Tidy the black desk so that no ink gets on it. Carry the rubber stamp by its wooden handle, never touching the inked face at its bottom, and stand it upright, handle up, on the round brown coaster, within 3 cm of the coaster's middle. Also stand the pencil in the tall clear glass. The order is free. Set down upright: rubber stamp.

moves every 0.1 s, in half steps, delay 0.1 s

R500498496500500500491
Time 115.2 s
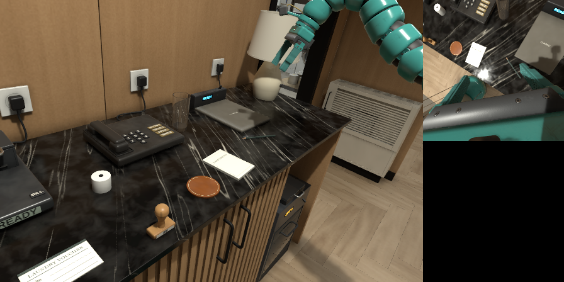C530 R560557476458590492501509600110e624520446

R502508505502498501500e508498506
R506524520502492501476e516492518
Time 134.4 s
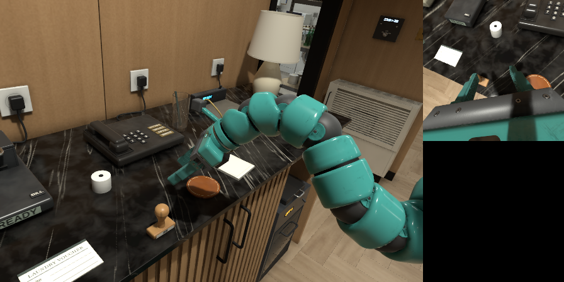C530 R492600377436576510516500599068e568574334

R501532435500492491500
R491534467500496496500
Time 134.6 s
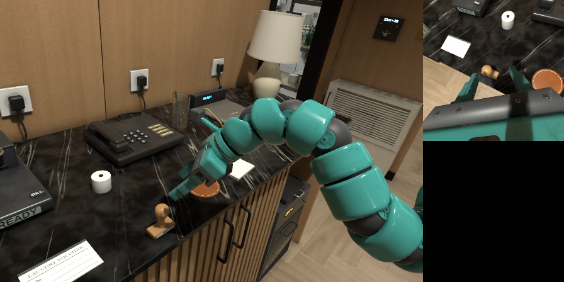C530 R494602367439579507511500599068e570574328

R490524489
R495510497
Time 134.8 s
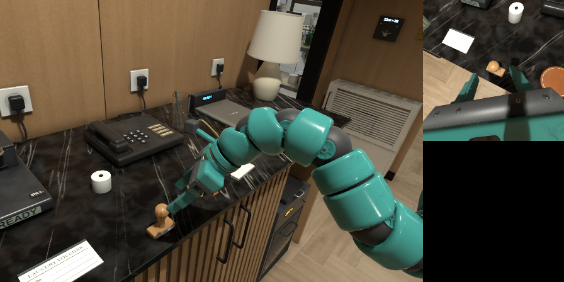C530 R493606363441580506510500600068e570575327

R499498497
hold
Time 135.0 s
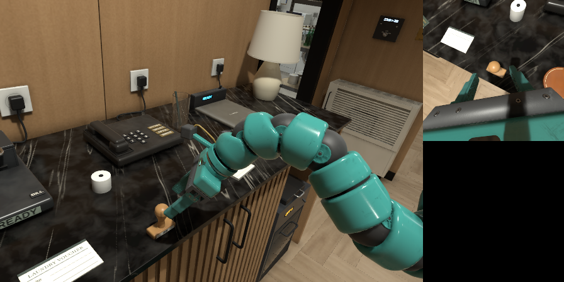C530 R492608363441580506510500600068e570576327

hold
R494510499
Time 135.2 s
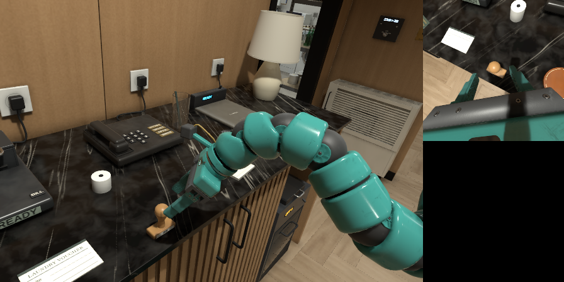C530 R492607363441580506510500600068e570576327

R484526501
R477538503
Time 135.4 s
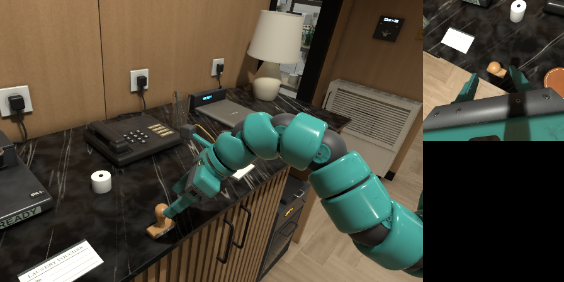C530 R491608363441580506510500600068e570576327

R471540502
R473536501
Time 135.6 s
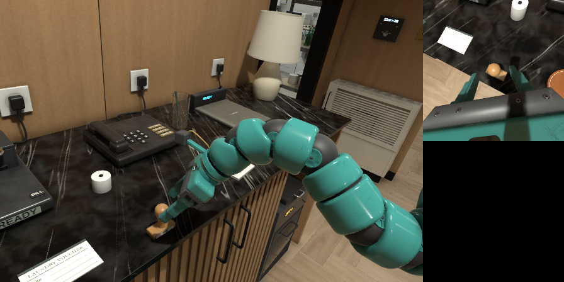C530 R489613364441580506510500600068e569578329

R478530501
R487518500
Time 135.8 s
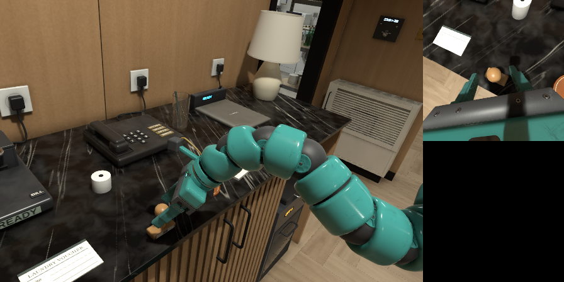C530 R485617364441581506510500600068e568580331

R496506500
hold
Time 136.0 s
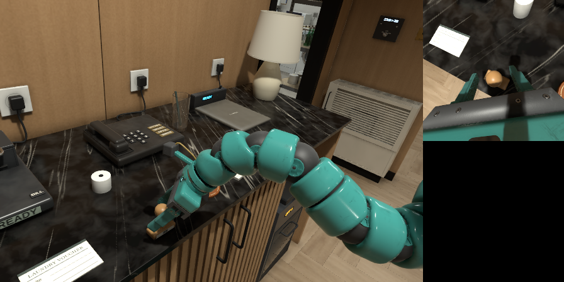C530 R483619364441580506510500600068e568581333

R501500498500500500460
R501500498500500500460
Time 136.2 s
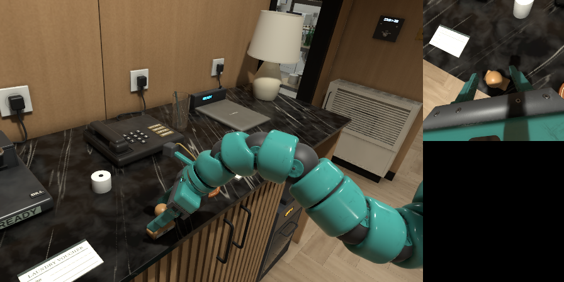C530 R484619364441580506510500600068e568581333

R501500498500500500460
hold
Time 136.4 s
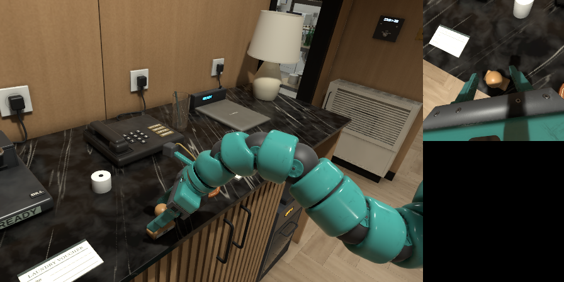C530 R483619364441580506510500600068e568581333

R501498498500500500460
R501498498500500500490
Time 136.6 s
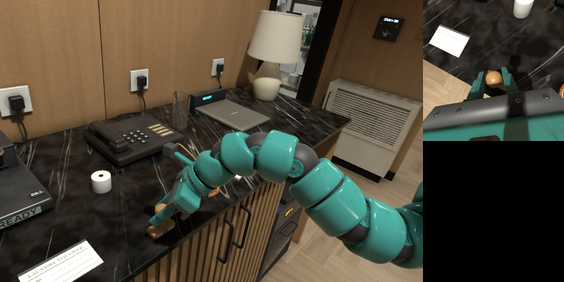C530 R483619364441580506510500600030e568581333

R501498498500500500490
R501498498500500500490
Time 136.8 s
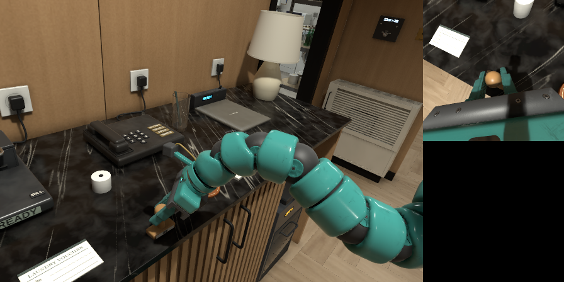C530 R483619364441580506510500600030e568581333

hold
hold
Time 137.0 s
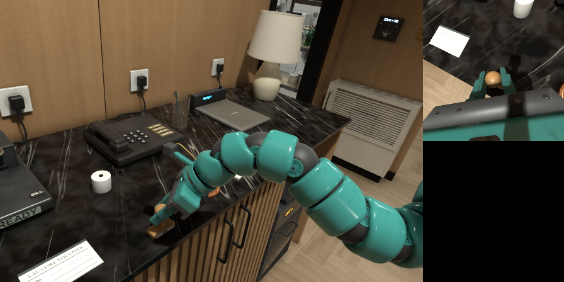C530 R483619364441580505510500600029e568581333

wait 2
R502480501
R504460506
R511446525502504501500
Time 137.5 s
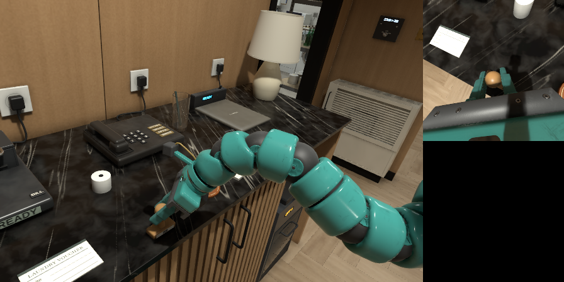C530 R484618364441580505510500600029e568581333

R517444550502510501500
R528464572500514500500
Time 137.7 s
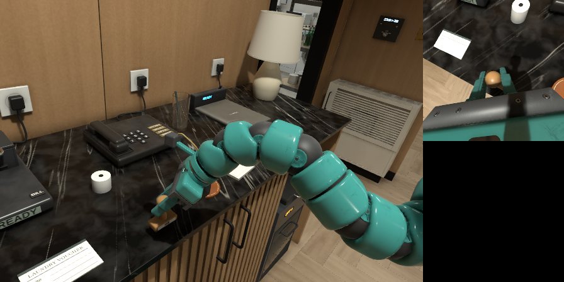C530 R484613367440580506511500599029e567578333

R535486587500518500500
R543496593500520500500
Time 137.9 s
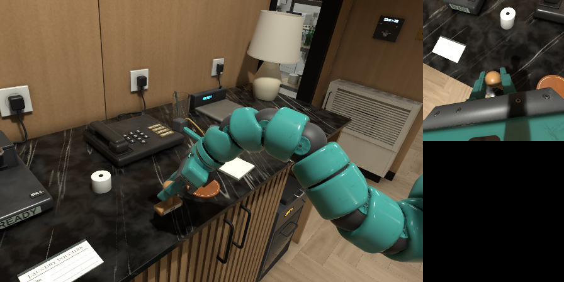C530 R487608374441580509515500599029e566576336

R547498590501518498500
R549500589501518498500
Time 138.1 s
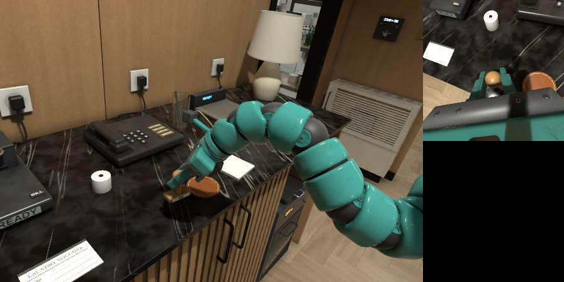C530 R492608384441580513522501597029e566577339

R552500588501520498500e506500534
R550504578500518500500e509494524
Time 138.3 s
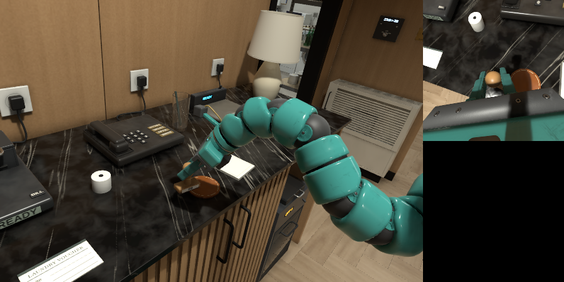C530 R497608393443580517529500596029e567578344

R545512565500516500500e511500520
R531522543503510499500
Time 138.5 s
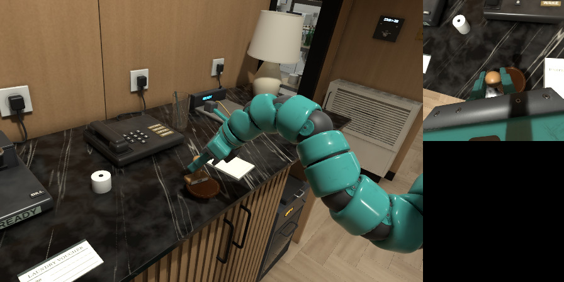C530 R502608402444580520535501594029e568577346

R516526518
R505520503500502500500
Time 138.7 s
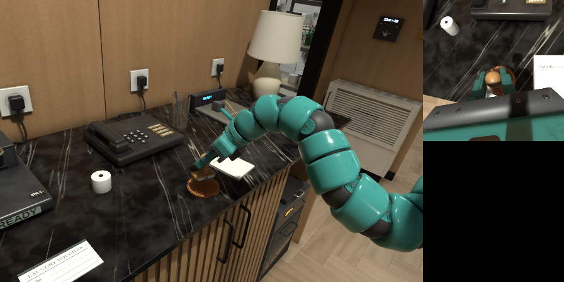C530 R506611407445580523539500592029e569578348

hold
hold
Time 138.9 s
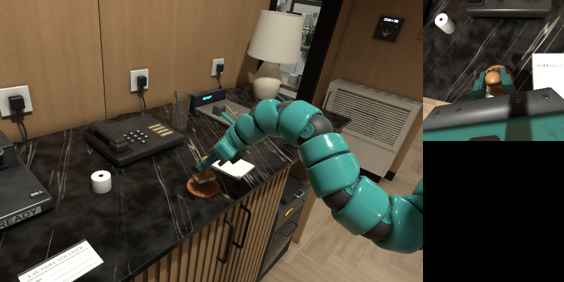C530 R507613408445580524539500592029e570580348

hold
R501508498
R502518496
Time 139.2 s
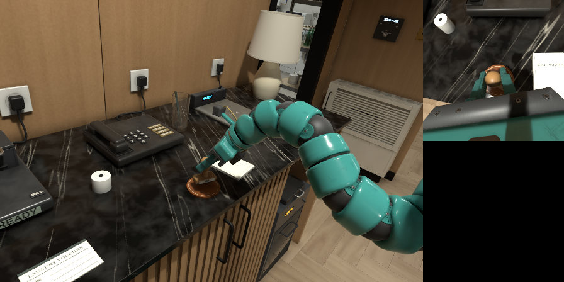C530 R507613408445580524540500592029e570580348

R502520496
R499516497500500500527
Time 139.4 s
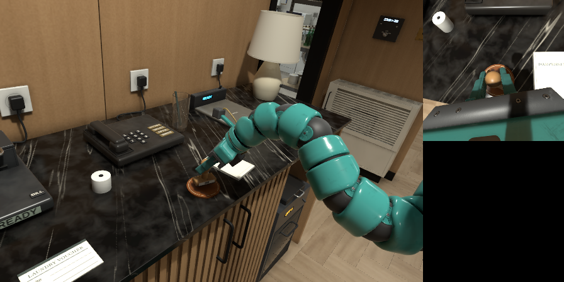C530 R507615408445580524540500592029e571581348

R499510497
R501502498
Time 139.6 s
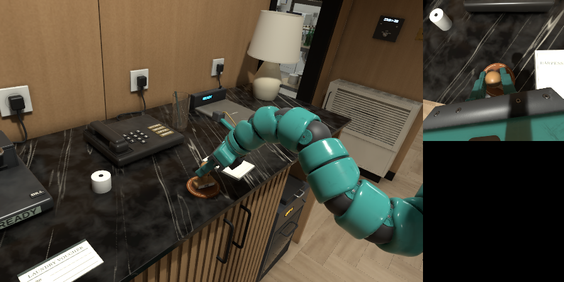C530 R507618408445580524540500592029e571582348

hold
hold
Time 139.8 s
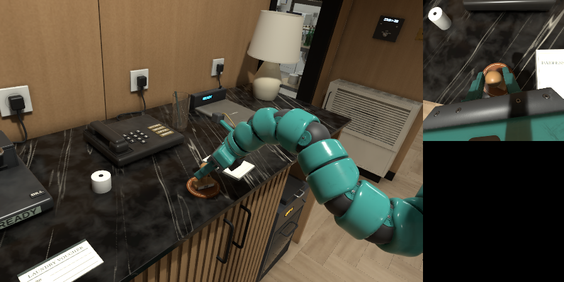C530 R507618408445580523540500592050e571582348

hold
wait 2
R509482495
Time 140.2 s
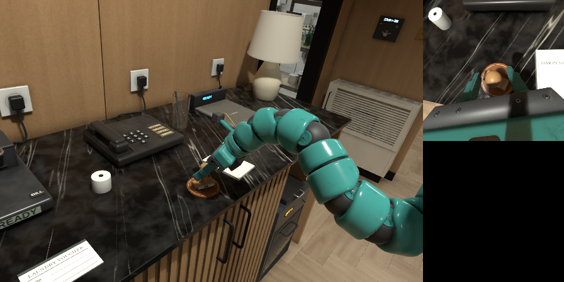C530 R507618408445580523540500592056e571582348

R519464491
R528446487
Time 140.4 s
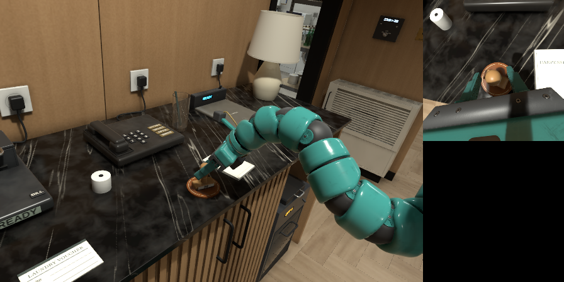C530 R508616408445580523540501592056e571581348

R534432483503500499510e492462479
R538420480e489444471
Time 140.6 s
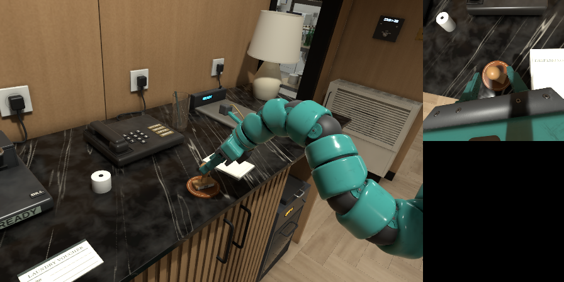C530 R512609406445580524540500592056e571579346

R537418482500500500519e487432470
R534422483e487426472
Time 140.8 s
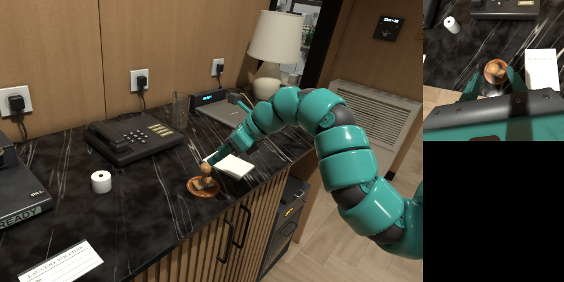C530 R516601404445580524540500592064e571573343

R531430486499500497505e485434480
R524446487e488446483
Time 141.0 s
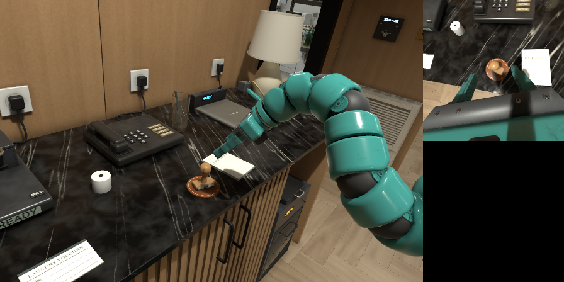C530 R519593403444579524540500592080e569566340

R517462492e492456483
R511480496e498476490
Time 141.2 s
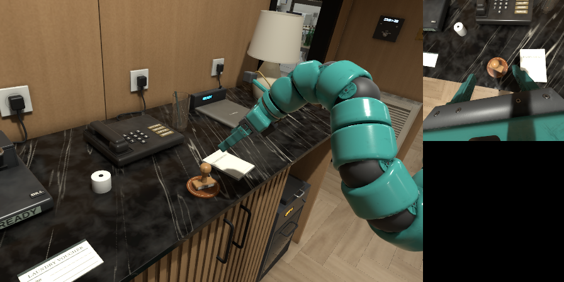C530 R521588402445580523539500592080e568560338

Re499490497
hold
